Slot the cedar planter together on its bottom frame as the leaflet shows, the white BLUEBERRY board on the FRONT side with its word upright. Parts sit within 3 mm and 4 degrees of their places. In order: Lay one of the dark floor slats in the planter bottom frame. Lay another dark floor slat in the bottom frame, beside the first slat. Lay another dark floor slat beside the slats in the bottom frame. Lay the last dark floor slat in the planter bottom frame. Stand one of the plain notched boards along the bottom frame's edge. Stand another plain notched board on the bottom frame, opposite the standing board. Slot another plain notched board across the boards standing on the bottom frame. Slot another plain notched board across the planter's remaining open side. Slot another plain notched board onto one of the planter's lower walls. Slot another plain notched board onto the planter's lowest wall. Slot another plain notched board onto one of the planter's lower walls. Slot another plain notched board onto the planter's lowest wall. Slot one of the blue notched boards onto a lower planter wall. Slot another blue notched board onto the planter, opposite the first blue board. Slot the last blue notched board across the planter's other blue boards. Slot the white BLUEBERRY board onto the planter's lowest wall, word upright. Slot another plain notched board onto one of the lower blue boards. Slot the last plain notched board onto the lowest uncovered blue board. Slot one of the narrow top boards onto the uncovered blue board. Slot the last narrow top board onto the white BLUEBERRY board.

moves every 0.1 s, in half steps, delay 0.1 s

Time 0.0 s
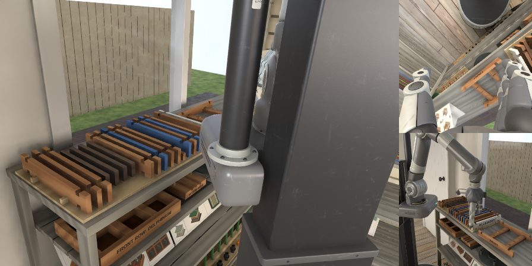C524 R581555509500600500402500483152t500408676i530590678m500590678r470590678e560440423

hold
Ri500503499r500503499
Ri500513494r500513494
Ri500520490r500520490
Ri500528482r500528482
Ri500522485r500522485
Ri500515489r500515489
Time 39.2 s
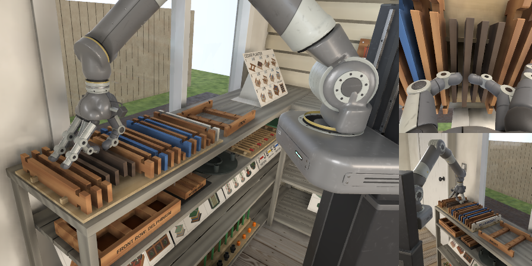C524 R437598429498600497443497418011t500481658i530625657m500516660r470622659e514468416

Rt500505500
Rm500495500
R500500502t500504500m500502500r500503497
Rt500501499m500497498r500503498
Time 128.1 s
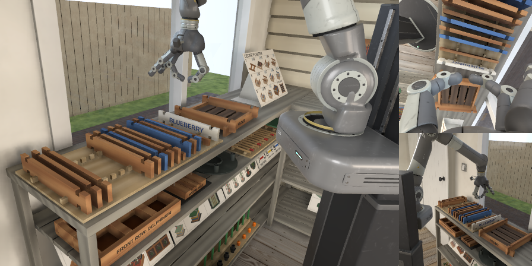C524 R492559494498600502406497535012t500481658i530625657m500517660r470624657e546445422

R475524452498442502500
R474526454500442502500
R475526452500440502500
R475526452500440502500
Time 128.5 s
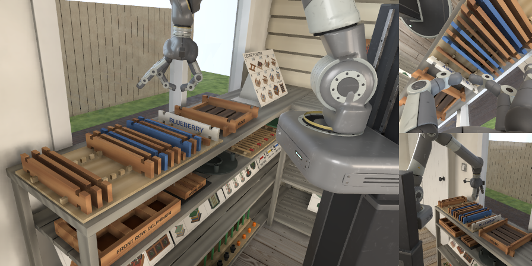C524 R487565483496600500401496488012t500481658i530625657m500517660r470624657e547445421

R476530455500442502500
R476532457498442502500
R476530457498442502500
R476532457500446502500
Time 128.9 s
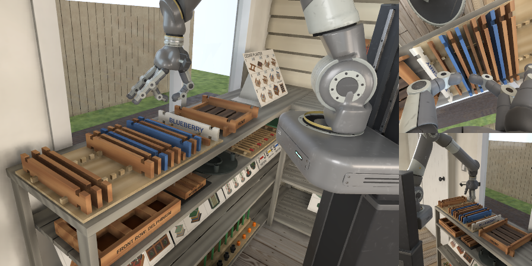C524 R481571473496600497417495445012t500481658i530625657m500517660r470624657e546446422

R476536455500452500500
R475540452500460500500
R474542454500472502500
R479542459498488502500
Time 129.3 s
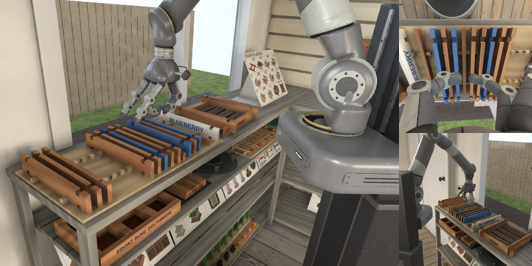C524 R475580462497600496440495420012t500481658i530625657m500517660r470624657e541448422

R487538473500496500500
R494532489
R498520498
R502508502
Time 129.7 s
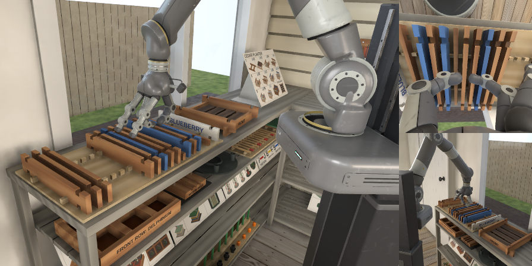C524 R473588457498600496444496418012t500481658i530625657m500517660r470624657e536451422

hold
hold
hold
hold
R486510508
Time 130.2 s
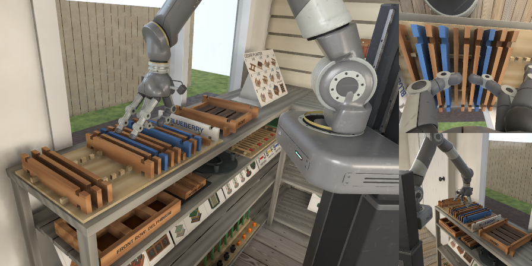C524 R473588458497600496443495418012t500481658i530625657m500517660r470624657e536451422

R472518517
R461526525498500502500
R460530527e458534516
R469530523e463532511
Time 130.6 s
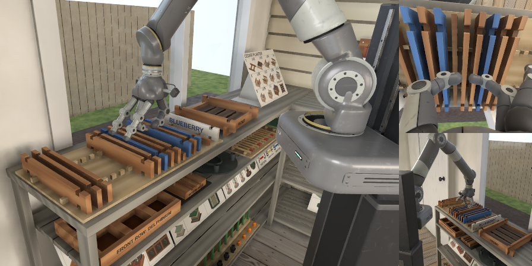C524 R466593462497600495443494418012t500481658i530625657m500517660r470624657e530455425

R479530512
R493526507
R500518502
R500508500
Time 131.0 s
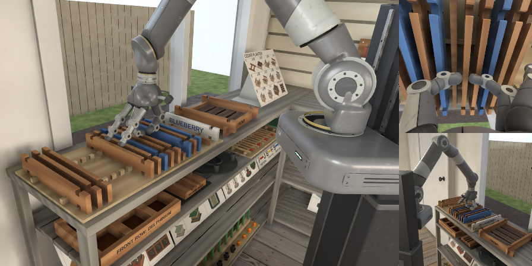C524 R463599464497600495443494418012t500481658i530625657m500517660r470624657e524461427

R500504498
R500502500500502500500
R500500500
hold
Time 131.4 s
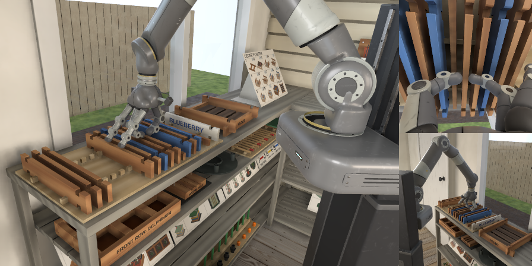C524 R463600464497600495443494418012t500481658i530625657m500517660r470624657e523462428

Rt500504500m500496500
Rt500505500m500495500
hold
Rt500504500m500495500
Rt500500499m500498499
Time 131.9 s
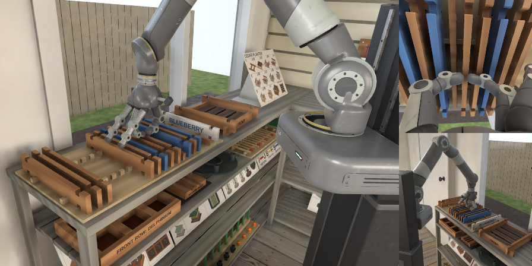C524 R463600464497600495443494418006t500484658i530625657m500514660r470624657e523462428

Rt500502498i500496504m500494497r500496503
Rt500504496i500493506m500491494r500493506
Ri500493506m500490494r500492506
Rt500506497i500492506r500492506
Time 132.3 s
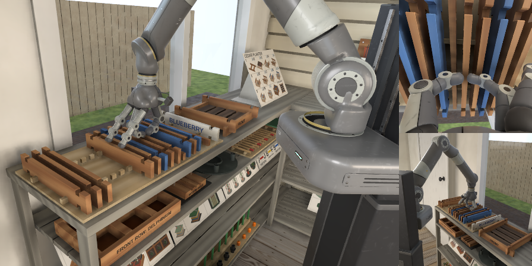C524 R463600464497600495443494418005t500484658i530622659m500513660r470621659e523462428

Ri500492506r500492506
Ri500492506r500492505
Ri500492505r500492505
Ri500492505r500492505
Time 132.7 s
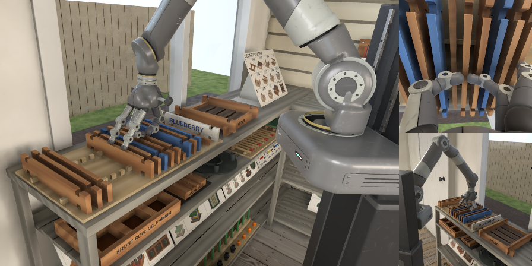C524 R463600464497600495443494418005t500484658i530613666m500513660r470613666e523462428

Ri500492505r500492505
Ri500492505r500492505
R502498500i500492505r500492505
R502480502
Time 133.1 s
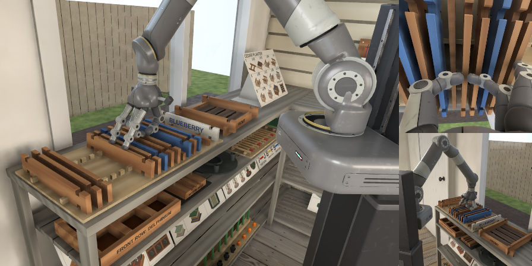C524 R463599464496600494443493418005t500484658i530608669m500513660r470608669e524461428

R502456502i500492505m500489494r500492504
R500424500i500494503r500492504
R502400500
R505392505500506498500
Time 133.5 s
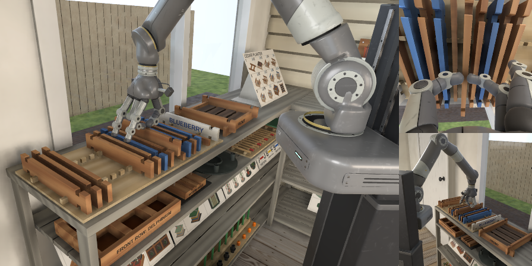C524 R463590464496600495443494418005t500484659i530600675m500513660r470598674e528457426

R508396510500514498500i500498501m500490495
R512410512500528498500
R517426516500542498500
R519440518500552498500
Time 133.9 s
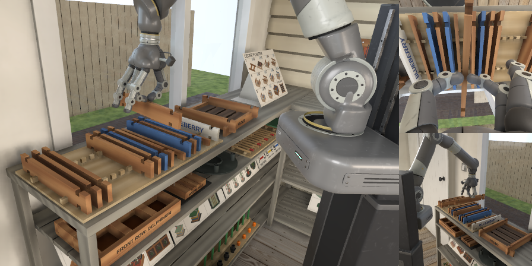C524 R465567466496600496434494426005t500484659i530597676m500512660r470595676e539449422

R522450523500558498500
R524460523498558498500
R525466527498558498500
R525472531500558498500
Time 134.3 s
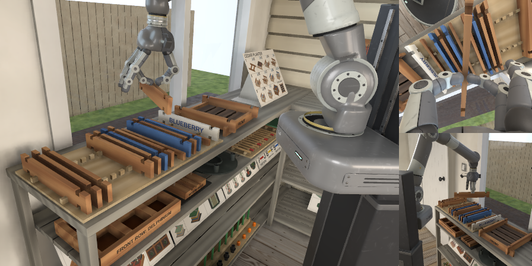C524 R470556471495600498408495460005t500484659i530596676m500512660r470595676e545446419

R526476534500558498500
R528482536500558498500
R527488538500558500500
R527492540500558500500e494502497
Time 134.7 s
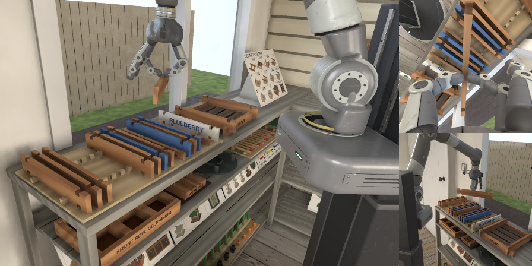C524 R476551478496600500400496505005t500484659i530596676m500512660r470595676e548444418

R529496542500556498500
R527500542498556498500
R524502543498558498500
R524502545500558498500
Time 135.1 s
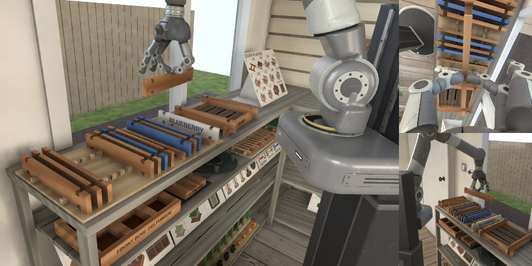C524 R482550487497600501412497548005t500484659i530596676m500512660r470595676e546445419

R522506543500558498500
R522508543500558500500
R522510545500558500500
R520510545500558500500
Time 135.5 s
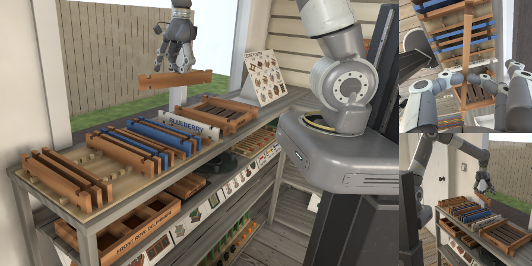C524 R487551497498600501443498582005t500484659i530596676m500512660r470595676e542448420

R518510544500556500500
R518512544500556500500
R518514546500558500500
R516514546500558500500
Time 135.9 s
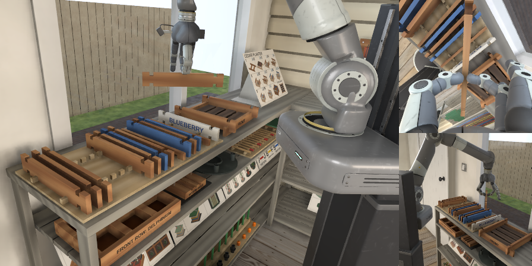C524 R491554507499600501484499599005t500484659i530596676m500512660r470595676e535452424

R514514543500558500500
R514514545500558500500
R516516546500558500500e461536521
R514516545500558500500
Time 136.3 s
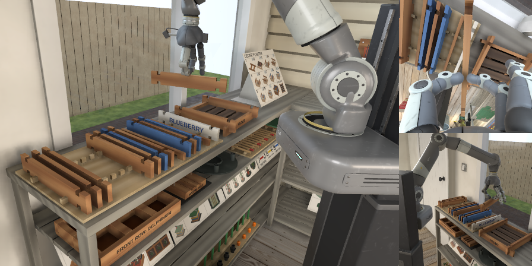C524 R495557517500600501530499595005t500484659i530596676m500512660r470595676e528458429

R512516545500556500500
R512516545500558500500
R512516545502558500500
R510518545502558502500
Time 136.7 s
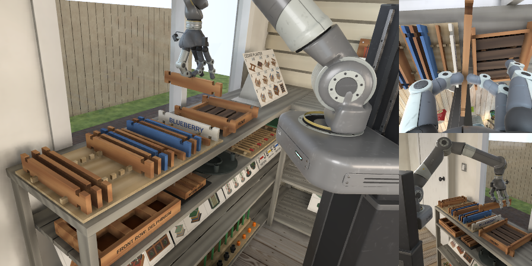C524 R497561528501600500569499572005t500484659i530596676m500512660r470595676e520467435

R509518547500558502500
R509518547500558500500
R509518547500558500500
R508518544502556502500
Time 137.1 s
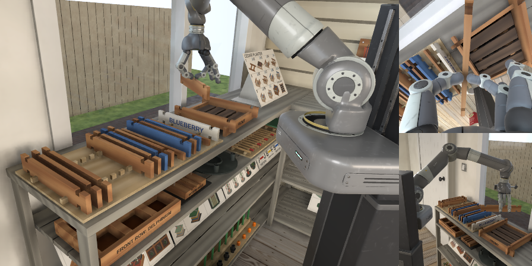C524 R500565538501600499594500534005t500484659i530596676m500512660r470595676e515477443

R507518546502556502500
R505520546500558500500
R505522548500558500500
R505524550502554502500
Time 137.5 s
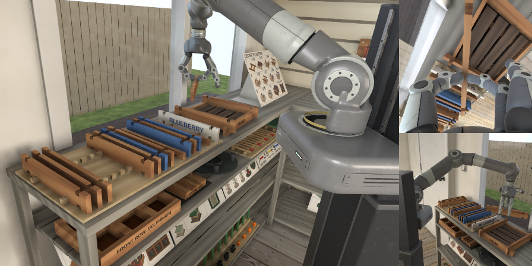C524 R501569548500600499599500490005t500484659i530596676m500512660r470595676e512487452

R506524554502548502500
R505528560502538500500
R502532564502528500500
R502532553502514502500
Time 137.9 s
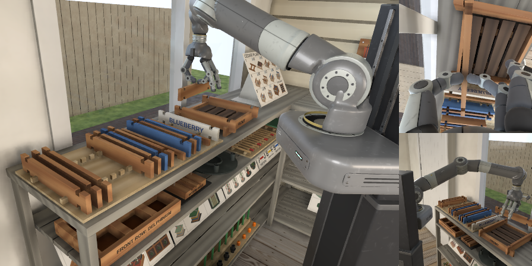C524 R502575560500600499589500454005t500484659i530596676m500512660r470595676e514499463

R501528539
R501524518
R499522504502500500500
R498512500e492512498
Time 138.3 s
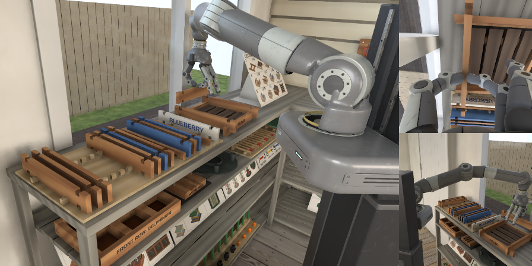C524 R502582569499600499586500448005t500484659i530596676m500512660r470595676e518507472

hold
hold
hold
hold
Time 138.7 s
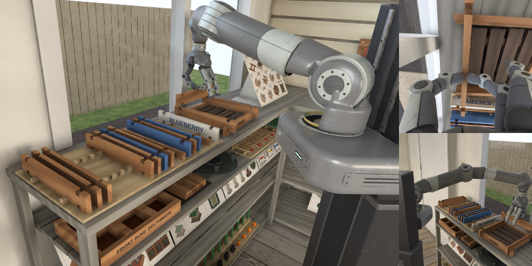C524 R502583569499600500586500448005t500484659i530596676m500512660r470595676e517508472

R500502500
R502506500
R502510498
R502510498
R500510500
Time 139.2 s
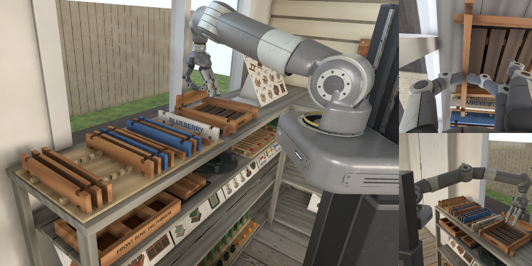C524 R502585569499600500586501448005t500484659i530596676m500512660r470595676e517509472

R500510500
R500510500
R500510500
R500510500
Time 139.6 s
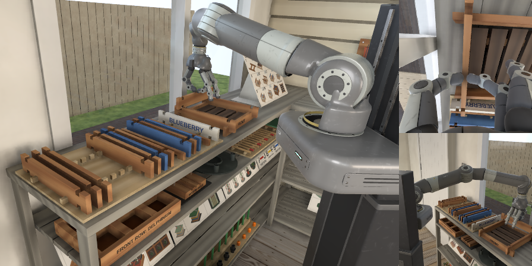C524 R502587569499600500586500448005t500484659i530596676m500512660r470595676e517510472

R500510500
R498510498
R500510498
R500510500
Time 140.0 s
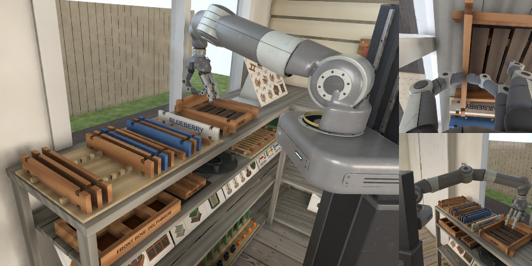C524 R502590569499600500586501448005t500484659i530596676m500512660r470595676e516511472

R500510500
R500508500
hold
hold
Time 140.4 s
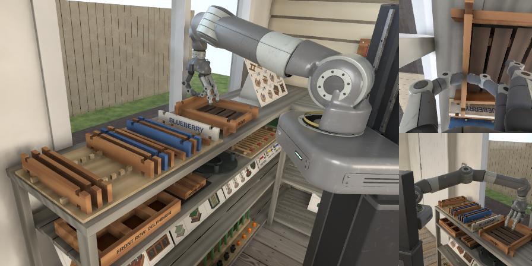C524 R502592569499600500586501448005t500484659i530596676m500512660r470595676e516512472

Rt500504498m500495498
Rt500500501m500499500
Rt500498500m500501500
Rt500497500m500503500
Rt500496500m500504500
Ri500502499r500502499
Rt500499500i500515492r500515492
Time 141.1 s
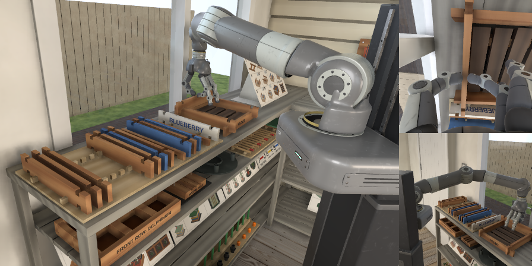C524 R502592569499600500586501448010t500482659i530596676m500515660r470595676e516512472

Rt500500499i500520487r500517491
R500492500t500501499i500520487r500516490
R500478500i500515489r500516489
R507474493i500510492r500513490
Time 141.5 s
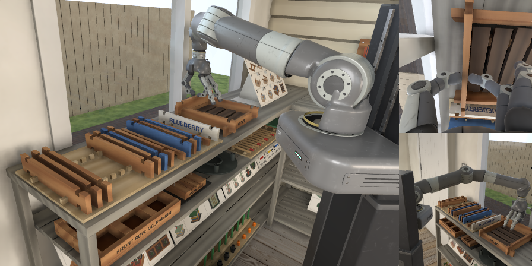C524 R502591569499600500586501448012t500481658i530614666m500516661r470611668e516511472

R519482483
R533488468500498500500i500503497r500503497
R547488448500492500500i500504496r500504496
R547486436500482498500
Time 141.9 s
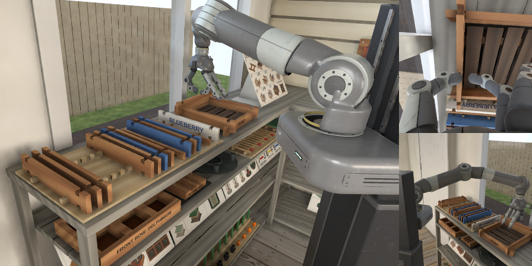C524 R506587566499600500586501449012t500481658i530621660m500516661r470621660e514506468

R539488434498466498500i500505496e484450446
R528492438498454498500i500503497
R521494443498446498500i500503497
R516494446498442498500i500501499
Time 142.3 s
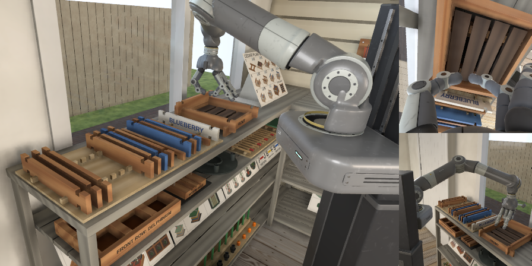C524 R515585552499600501596501471012t500481658i530624658m500516661r470621660e511494455

R512494449498440498500
R508494451498440498500
R506494450498442498500
R504496450498442498500
